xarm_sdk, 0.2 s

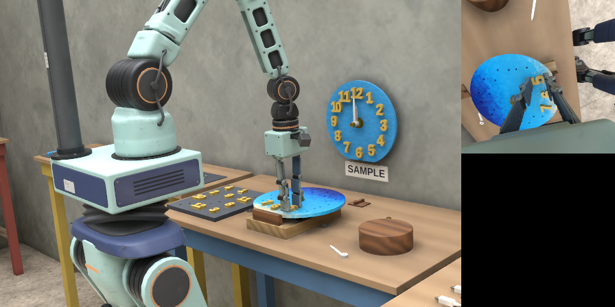R 388 -58 80, 0 -1 -100, -100 -5 0, 29. Base. Camera -623 -1126 535, 60 77 -21, 77 -63 -8
arm.set_servo_cartesian([388.0, -57.7, 80.1, -180.0, -0.5, -87.4])
arm.set_gripper_position(179)
base.move(0.0, 0.0, 0.0)

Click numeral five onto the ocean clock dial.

arm.set_servo_cartesian([389.3, -57.2, 71.0, -179.9, -0.5, -87.4])
arm.set_gripper_position(0)
base.move(0.2, 0.0, 0.0)
